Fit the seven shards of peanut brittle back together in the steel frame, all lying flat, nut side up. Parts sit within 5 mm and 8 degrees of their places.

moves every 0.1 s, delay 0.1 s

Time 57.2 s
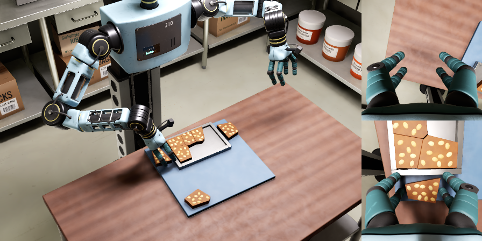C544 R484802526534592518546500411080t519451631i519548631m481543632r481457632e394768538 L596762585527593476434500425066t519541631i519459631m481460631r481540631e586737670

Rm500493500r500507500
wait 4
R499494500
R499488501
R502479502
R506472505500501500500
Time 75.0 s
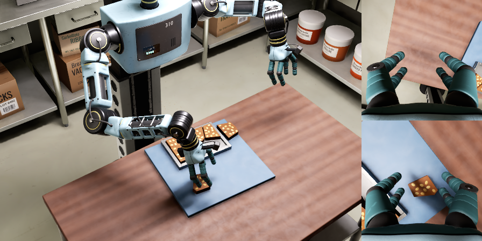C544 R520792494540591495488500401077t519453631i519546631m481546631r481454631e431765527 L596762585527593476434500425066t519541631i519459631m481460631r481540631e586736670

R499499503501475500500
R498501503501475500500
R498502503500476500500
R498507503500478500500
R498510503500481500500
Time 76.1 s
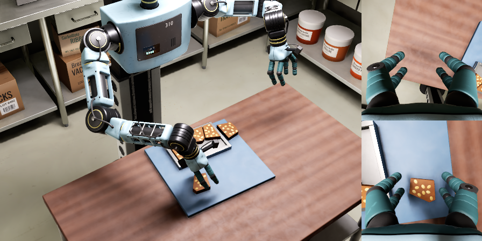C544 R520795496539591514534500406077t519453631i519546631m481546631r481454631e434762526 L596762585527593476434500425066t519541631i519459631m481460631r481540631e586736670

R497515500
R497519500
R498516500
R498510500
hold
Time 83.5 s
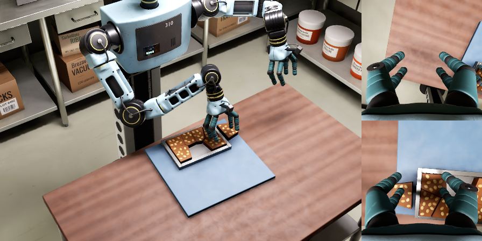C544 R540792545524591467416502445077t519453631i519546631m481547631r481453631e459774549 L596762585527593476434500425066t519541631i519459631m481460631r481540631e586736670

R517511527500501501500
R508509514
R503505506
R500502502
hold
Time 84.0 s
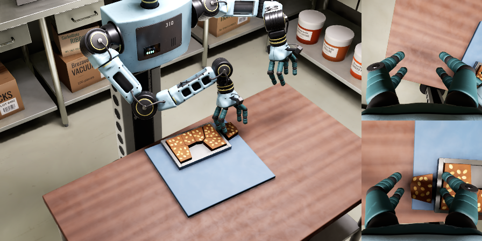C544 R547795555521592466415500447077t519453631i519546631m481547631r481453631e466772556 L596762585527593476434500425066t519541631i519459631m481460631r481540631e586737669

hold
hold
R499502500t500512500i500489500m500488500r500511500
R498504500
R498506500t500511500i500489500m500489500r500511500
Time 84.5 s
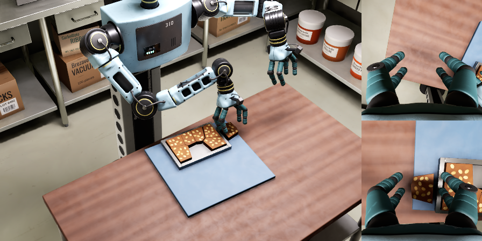C544 R548796556521592466415500447062t519462631i519540632m481540631r481459631e466772556 L596762585527593476434500425066t519541631i519459631m481460631r481540631e586737670

R498506500i500496500m500496500r500504500
R499505500i500496500m500496500r500505500
R499505500t500505499i500493499m500493499r500507499
R499504500t500501500i500498500m500498500r500503500
R498503500
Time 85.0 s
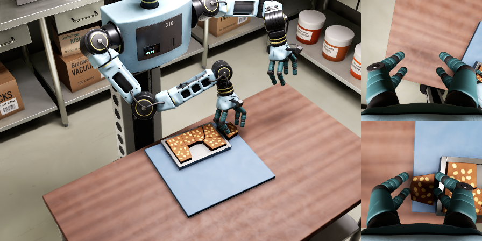C544 R548798555521592466415500447047t519469631i519532631m481532631r481468631e466773557 L596762585527593476434500425066t519541631i519459631m481460631r481540631e586737670

Rr500499500
Rt500499500i500501500
R499500501
hold
hold
hold
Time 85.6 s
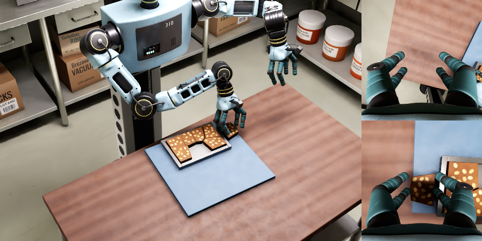C544 R548799556521592466415500447050t519467631i519533631m481533631r481467631e465773557 L596762585527593476434500425066t519541631i519459631m481460631r481540631e586737670

Rm500492500r500507500
hold
Rm500492500r500507500
Rm500492500r500507500
Rm500492500r500507500
Rm500492499
Rr500508499
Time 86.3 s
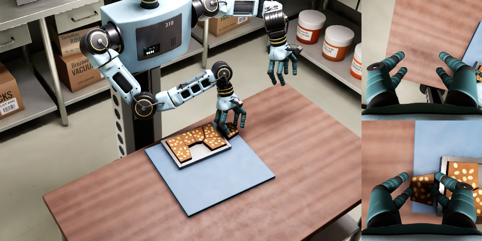C544 R548799556521592466415500447050t519467631i519533631m481526632r481473632e465773557 L596762585527593476434500425066t519541631i519459631m481460631r481540631e586737670

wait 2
R498495500
R498489500
R498478499500498499500
R496471498500495499500e504491491
R492470494500489500500
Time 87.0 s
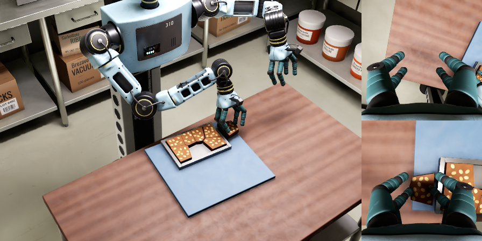C544 R547793555522592467417500445050t519467631i519533631m481526632r481473632e466772556 L596762585527593476434500425066t519541631i519459631m481460631r481540631e586737670

R488474490500483500500
R485483487500478500500
R484491486500476500500
R484497486500475500500
R483499486500475500500
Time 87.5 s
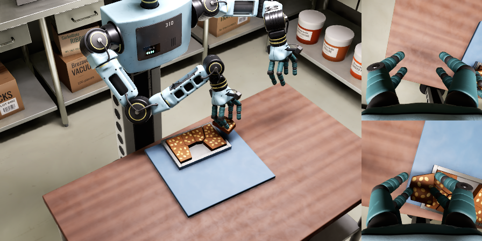C544 R543787551530592474433500425050t519467631i519533631m481526632r481473632e462772549 L596762585527593476434500425066t519541631i519459631m481460631r481540631e586736670

R483499487500475500500
R483499487500475500500
R483500487500475500500e476498480
R483500487500475500500
R483500487500475501500
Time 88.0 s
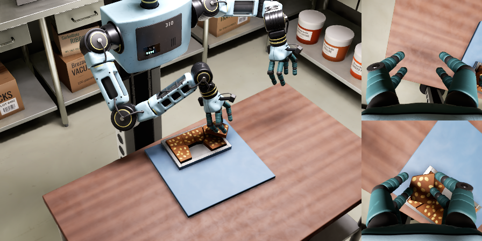C544 R536787546538591487468500405050t519467631i519533631m481526632r481473632e448773539 L596762585527593476434500425066t519541631i519459631m481460631r481540631e586737670

R483499487500475500500
R483499487500475500500
R482499487500475500500
R481499487500475500500
R481499487500475500500
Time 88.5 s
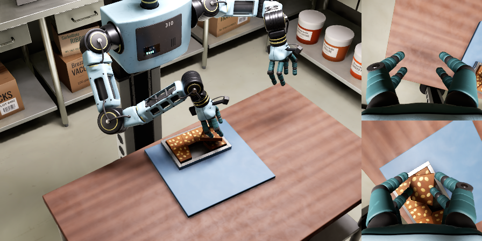C544 R530787541540592500500500400050t519467631i519533631m481526632r481473632e441772535 L596762585527593476434500425066t519541631i519459631m481460631r481540631e586737670

R482499487500476500500
R482500487500476500500
R481502487500475500500
R481505487500476500500
R484509489500480500500
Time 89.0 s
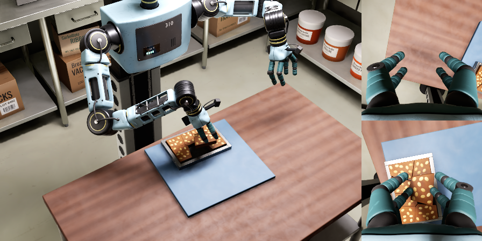C544 R523787536538591514535500406050t519467631i519533631m481526632r481473632e433770531 L596762585527593476434500425066t519541631i519459631m481460631r481540631e586736670

R488512492500485501500
R492510496500491501500
hold
R498502500
hold
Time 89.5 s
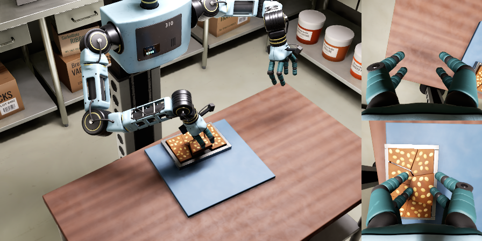C544 R519791533534592520551500414050t519467631i519533631m481526632r481473632e429769530 L596762585527593476434500425066t519541631i519459631m481460631r481540631e586736670

hold
hold
R500501498500500503500
R501503497499500505500
R501505497499500505500
R500506499
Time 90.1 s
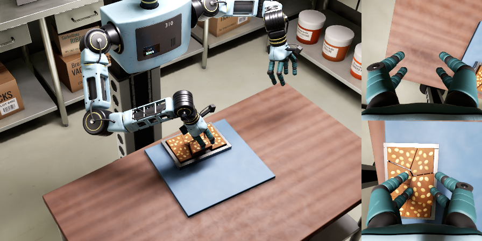C544 R519792533532593520551501414050t519467631i519533631m481526632r481473632e430768529 L596762585527593476434500425066t519541631i519459631m481460631r481540631e586736670

R498506500
R497506502
R497508502
R498510501
R499508500
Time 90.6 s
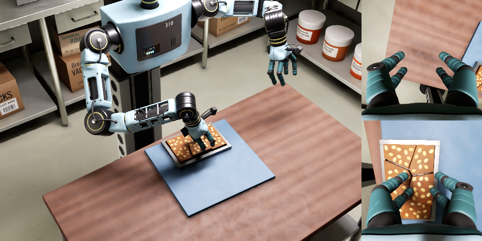C544 R519795533529594520551502414050t519467631i519533631m481526632r481473632e431769530 L596762585527593476434500425066t519541631i519459631m481460631r481540631e586736670

R499504500
hold
hold
hold
Rm500506500r500496500
Rm500508500r500493500
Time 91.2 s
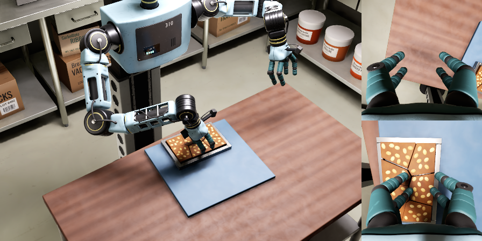C544 R519797533529594520551502414050t519467631i519533631m481526632r481473632e431769530 L596762585527593476434500425066t519541631i519459631m481460631r481540631e586736670

Rm500509500r500492500
Rm500504500r500496500
Rm500500499r500496500
Rm500498500r500496499
Rm500498500
Rr500498499
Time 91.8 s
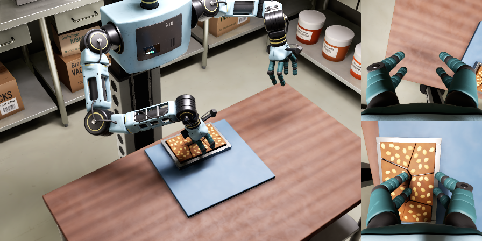C544 R519797533529594520551502414050t519467631i519533631m481532632r481469632e431769530 L596762585527593476434500425066t519541631i519459631m481460631r481540631e586736670

Rm500499499r500501500
Rm500500499r500502500
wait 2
R498491501t500489500i500511500m500513500r500488500
R496483501500501500500t500485500i500515500m500517500r500484500
R489473504500506500500
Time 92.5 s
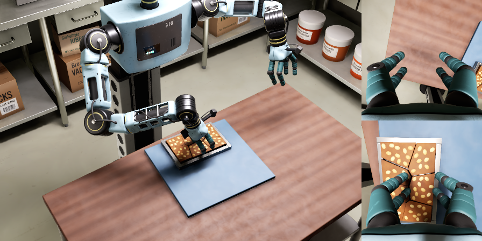C544 R519795533529594520551502414060t519461631i519538632m481536632r481463631e431769530 L596762585527593476434500425066t519541631i519459631m481460631r481540631e586736670

R480467507500511500500
R470464510500516499500e478493493
R463465512499518499500e471488490
R460467513499520500500e466484488
R459470514500521500500e465480488
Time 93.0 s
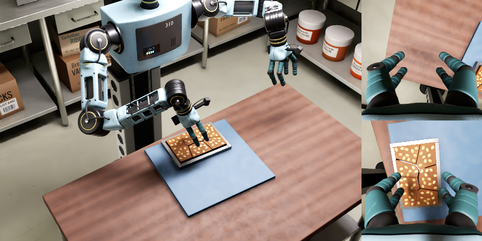C544 R510782536534593513534501406079t519452631i519548631m481548631r481452631e422765527 L596762585527593476434500425066t519541631i519459631m481460631r481540631e586736670

R460474514500521500500e466478489
R462477513500520500500e467475489
R468481511500516500500e474479492
R475486508500513501500
R484491505
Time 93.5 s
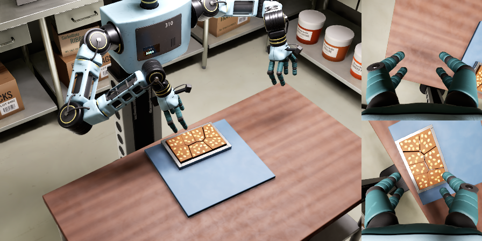C544 R495772541536593502507500400080t519452631i519548631m481548631r481452631e409757523 L596762585527593476434500425066t519541631i519459631m481460631r481540631e586737670

hold
hold
hold
R499500501
hold
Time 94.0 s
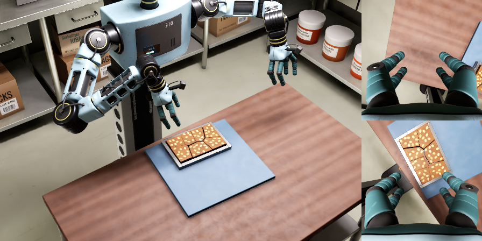C544 R492770542535594501502500400080t519452631i519548631m481548631r481452631e408756523 L596762585527593476434500425066t519541631i519459631m481460631r481540631e586737670

hold
hold
hold
hold
hold
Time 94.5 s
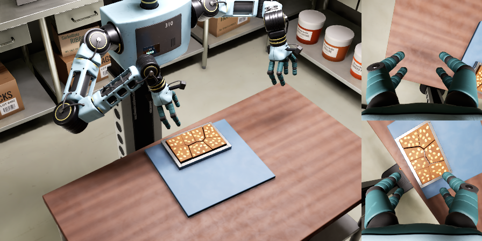C544 R492770542535594501502500400080t519452631i519548631m481548631r481452631e408756523 L596762585527593476434500425066t519541631i519459631m481460631r481540631e586737670

done
